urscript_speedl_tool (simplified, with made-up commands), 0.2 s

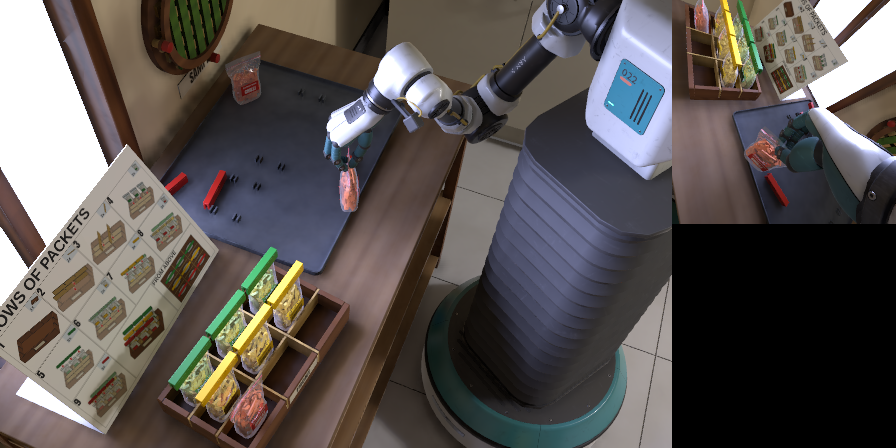R 32 1048 889, 3 100 1, -96 3 -29, 0, tips 18 45 123, 22 59 124, 5 55 120, -10 40 66, -22 39 59. Base. Camera 2044, 0 82 58, 100 0 0

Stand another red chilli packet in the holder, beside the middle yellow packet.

speedl(in_tool([0.004, 0.003, 0.001, 0.00, 0.00, 0.00]), a=5)
rq_move(255)
set_thumb([0.000, 0.000, 0.000])
set_index([0.000, 0.000, 0.000])
set_middle([0.000, 0.000, 0.000])
set_ring([0.000, 0.000, 0.000])
set_little([0.000, 0.000, 0.000])
set_base([0.000, -0.002, 0.60])
